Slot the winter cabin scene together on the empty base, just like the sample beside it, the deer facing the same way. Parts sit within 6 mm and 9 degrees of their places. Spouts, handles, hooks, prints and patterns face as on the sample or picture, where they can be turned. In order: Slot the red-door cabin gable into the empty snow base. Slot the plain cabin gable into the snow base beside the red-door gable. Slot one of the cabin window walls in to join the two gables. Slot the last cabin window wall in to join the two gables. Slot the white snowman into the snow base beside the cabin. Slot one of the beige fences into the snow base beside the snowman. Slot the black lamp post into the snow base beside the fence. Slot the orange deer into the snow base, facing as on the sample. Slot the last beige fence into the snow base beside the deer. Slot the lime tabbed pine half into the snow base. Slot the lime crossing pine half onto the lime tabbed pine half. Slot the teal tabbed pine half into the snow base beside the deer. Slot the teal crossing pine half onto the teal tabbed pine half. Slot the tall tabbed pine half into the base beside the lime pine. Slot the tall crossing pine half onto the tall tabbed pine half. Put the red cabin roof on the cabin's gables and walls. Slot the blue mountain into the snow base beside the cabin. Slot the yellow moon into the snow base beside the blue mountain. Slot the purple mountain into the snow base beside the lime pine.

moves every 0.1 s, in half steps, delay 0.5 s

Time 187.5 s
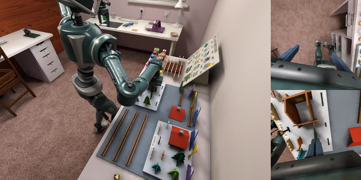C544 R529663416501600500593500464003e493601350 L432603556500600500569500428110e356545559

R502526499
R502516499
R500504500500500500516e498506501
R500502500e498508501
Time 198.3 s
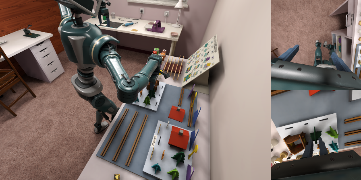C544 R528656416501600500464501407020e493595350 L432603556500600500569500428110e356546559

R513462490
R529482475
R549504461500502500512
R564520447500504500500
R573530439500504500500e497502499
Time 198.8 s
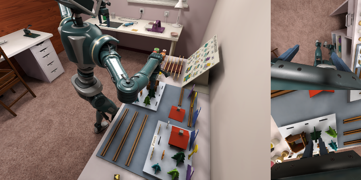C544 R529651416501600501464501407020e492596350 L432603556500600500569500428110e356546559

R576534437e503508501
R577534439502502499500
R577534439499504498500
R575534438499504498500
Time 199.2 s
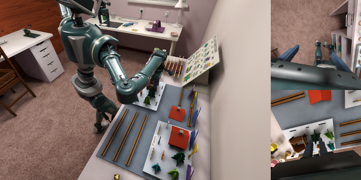C544 R536648410501600501463501407026e491596349 L432603556500600500569500428110e356546559

R572532442
R564532447499502498500
R547528462499502498500e525508515
R529522478e514508508
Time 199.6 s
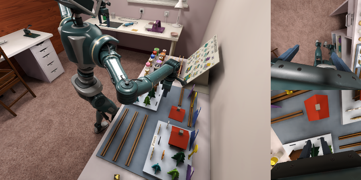C544 R552655397500600502461502408032e494596350 L432603556500600500569500428110e356546559

R514512492
hold
hold
R500500500
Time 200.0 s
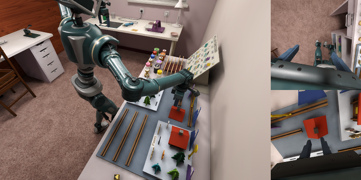C544 R566662385501600501459501409032e499596353 L432603556500600500569500428110e356546559

hold
hold
R500516500
R499532503
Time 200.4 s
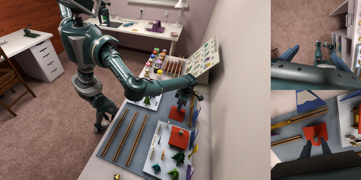C544 R569664383501600501459501409032e500596354 L432603556500600500569500428110e356546559

R499536503
R500528500498498501500
R499514498
R500504500500500500500
R500500500
R500500500500500500469
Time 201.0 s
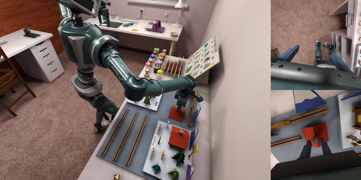C544 R569668383501600501459501409032e501596354 L432603556500600500569500428110e356546558

hold
hold
hold
hold
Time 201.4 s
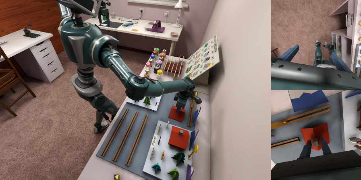C544 R569671383501600500459501409032e502596355 L432603556500600500569500428110e356546558

hold
hold
hold
R500478500
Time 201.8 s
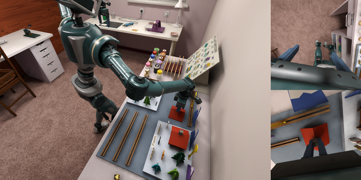C544 R569671383501600500459501409015e502596355 L432603556500600500569500428110e356546558

R500454500
R500424500
R500402500e490504495
R503390501e496504498
R501390502e503500501
R495402508e507496503
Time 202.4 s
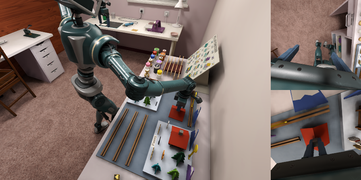C544 R569667383501600500459501409015e501596354 L432603556500600500569500428110e356546558

R486420520e508502505
R471440548
R456456574500498500500
R445472590
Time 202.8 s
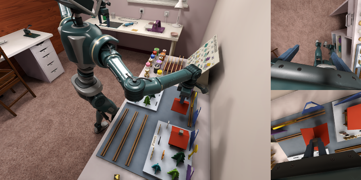C544 R569645383501600501459501409015e500596353 L432603556500600500569500428110e356546559

R441484595501496502500
R439492596
R439496596503498501500
R438498599502498499500
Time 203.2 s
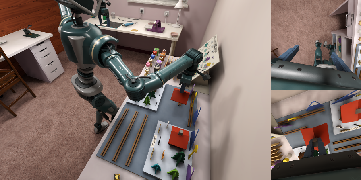C544 R563631392501600500460501408015e501596354 L432603556500600500569500428110e356546559

R438502599500496500500
R439512596501496502500
R441524592
R451542577
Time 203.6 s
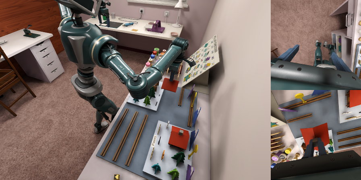C544 R551628412501600500461501408015e504595356 L432603556500600500569500428110e356546559

R462562561501498502500
R480578536
R492582514
R497564502
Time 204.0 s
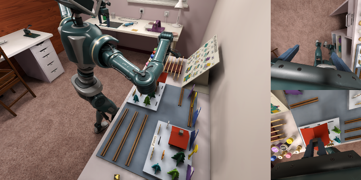C544 R538630432502600500463501407015e513593363 L432603556500600500569500428110e356546559

R499542498
R500520500
hold
hold
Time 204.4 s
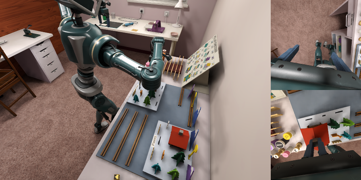C544 R533645441501600501464501407015e518594367 L432603556500600500569500428110e356546559

hold
hold
R502506499
R503512498499500498500
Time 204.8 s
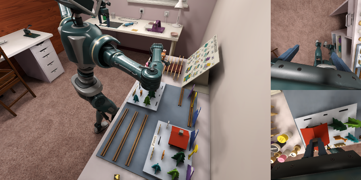C544 R533651441501600501464501407015e517594367 L432603556500600500569500428110e356546559

R502514499
R501514502
R500516500
R500516500
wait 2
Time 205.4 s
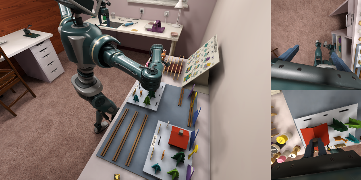C544 R533653441502600500464501407015e517594367 L432603556500600500569500428110e356546559

hold
hold
R500502500500500500515
hold
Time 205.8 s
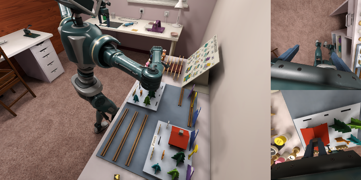C544 R533656441501600500464501407015e518594367 L432603556500600500569500428110e356546559

hold
hold
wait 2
R500480500
R502458499
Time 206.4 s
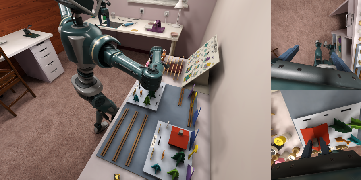C544 R533656441501600500464501407030e518594367 L432603556500600500569500428110e356546559

R504450495500498500500
R511452487500492500500
R529466466500480500500
R547480446500468500492
R561492430498458501500
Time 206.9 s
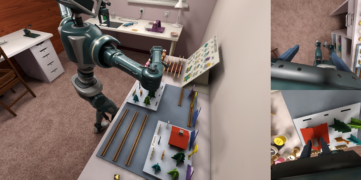C544 R533653441502600500464501407030e517594367 L432603556500600500569500428110e356546559

R567498422498450501500
R570500420500448500500
R569500418500448500500e477502481
R569500418500448500500
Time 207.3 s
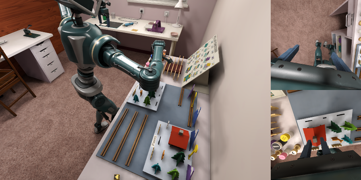C544 R537644436502600501474501403030e513593363 L432603556500600500569500428110e356546559

R571500417500446500500
R569502418499446498500
R569502418499448498500
R569500418500448500500
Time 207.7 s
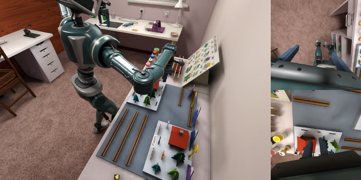C544 R551644419501600501509501400022e507592358 L432603556500600500569500428110e356546559

R570500420500448500500
R572500419499448498500
R570500420499448498500
R568500423499450498500
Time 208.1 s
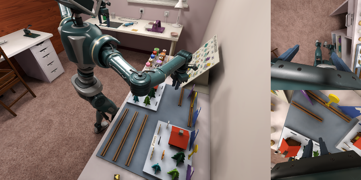C544 R566644402500600501545501411022e506592357 L432603556500600500569500428110e356546559

R559504431499456498500
R543508451499468498500
R527510472499480498500
R514508489499490498500
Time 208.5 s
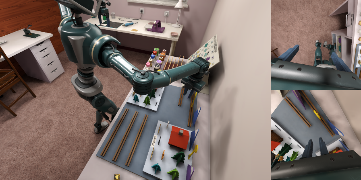C544 R581644384500600501574501433022e511592361 L432603556500600500569500428110e356546559

hold
hold
hold
hold
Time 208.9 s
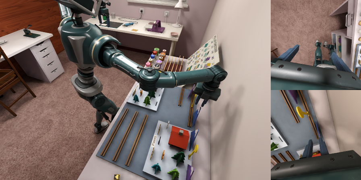C544 R591645371500600502590501456022e517593366 L432603556500600500569500428110e356546559

R499512498500494500500
R498528497498492501500
R499544498498494501500
R500556500
R500558500
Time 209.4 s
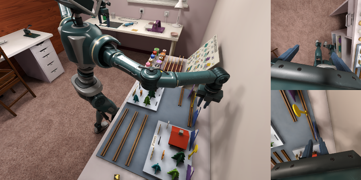C544 R592646371501600501591500458022e517593367 L432603556500600500569500428110e356546559

R499552498
R500538500
R500524500
R500512500
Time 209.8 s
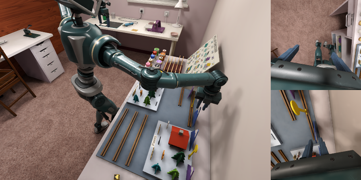C544 R592652370500600500592500462022e517594367 L432603556500600500569500428110e356546559

hold
hold
R500500500500500500479
hold
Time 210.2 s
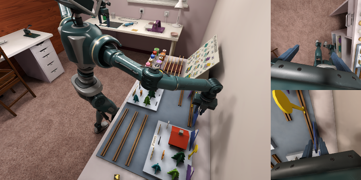C544 R592662370500600500592500462022e518595368 L432603556500600500569500428110e356546559

hold
hold
hold
hold
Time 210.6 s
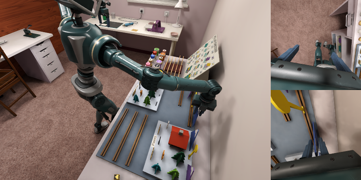C544 R592663370500600500592500462021e518595368 L432603556500600500569500428110e356546559

hold
hold
R499482503
R495464508
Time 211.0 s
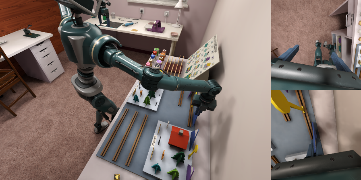C544 R592663370500600500592500462003e518595368 L432603556500600500569500428110e356546559

R483462529
R470472554
R455482576500498500500e473498474 Le500500500
R448490591
R443496598
R443498598
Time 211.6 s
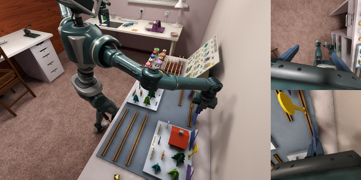C544 R591658373500600500592500462003e516594366 L432603556500600500569500428110e356546559

R443496598
R443496598501498502500
R443496598
R444496600
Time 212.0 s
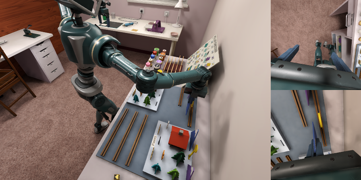C544 R580655391501600500593499463003e511593361 L432603556500600500569500428110e356546559

R443496598
R444496597
R448498591
R453502580501498502500
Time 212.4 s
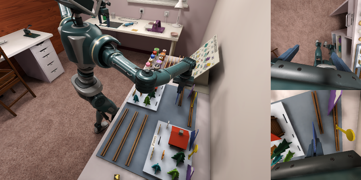C544 R568654411501600500593499464003e512593362 L432603556500600500569500428110e356546559

R466508556
R480512533
R493510511502500499500
R498504504
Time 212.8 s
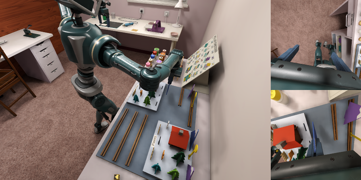C544 R557654432501600500593499464003e518594368 L432603556500600500569500428110e356546559

hold
hold
R502500499
hold
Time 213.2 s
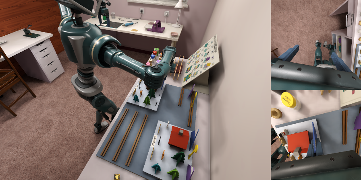C544 R552655440500600500593500464003e521595371 L432603556500600500569500428110e356546559

hold
hold
R502506499498500501500
R503512498
R502520499498500501500
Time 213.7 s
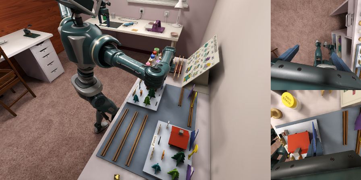C544 R552656440501600501593500464003e521595371 L432603556500600500569500428110e356546559

R500524500
R500526500
R502526499
R502516499
hold
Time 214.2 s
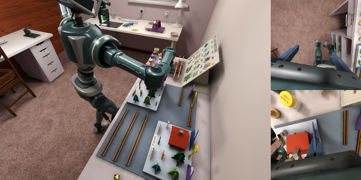C544 R552658440500600500593500464003e522596372 L432603556500600500569500428110e356546559

hold
hold
R500516500
R500520500
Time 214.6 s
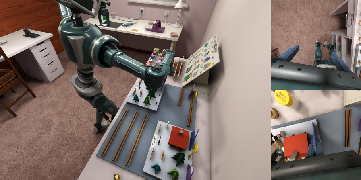C544 R552661440500600500593500464003e522596372 L432603556500600500569500428110e356546559

R502522499
hold
hold
R500512500
R500504500500500500516
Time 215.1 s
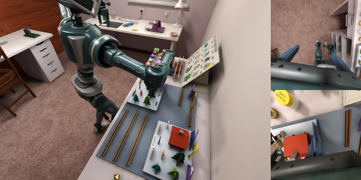C544 R552661440500600500593500464003e522596372 L432603556500600500569500428110e356546559

R500502500
hold
hold
hold
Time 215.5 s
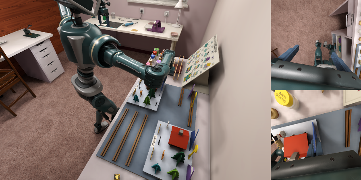C544 R552661440500600500593500464003e522596372 L432603556500600500569500428110e356546559

hold
R500478500
R500454500
R500430500
